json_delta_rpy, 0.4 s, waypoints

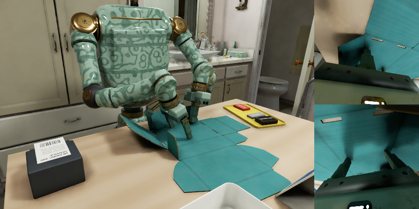R 473 -14 18, 0 38 -92, -100 0 0, 99. L 429 85 24, 10 -25 -96, 99 -1 10, 0. Base. Camera 1047 -460 372, -81 49 -33, 51 86 0

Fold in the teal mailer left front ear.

{"right": {"position": {"x": 1.0, "y": 0.5, "z": -8.1}, "rotation": {"roll": -0.2, "pitch": -0.2, "yaw": -0.2}}, "left": {"position": {"x": 23.9, "y": 47.7, "z": 10.2}, "rotation": {"roll": -0.1, "pitch": 0.2, "yaw": 0.0}}, "base": {"forward": -0.2, "left": -0.1, "turn_left": 0.0}}
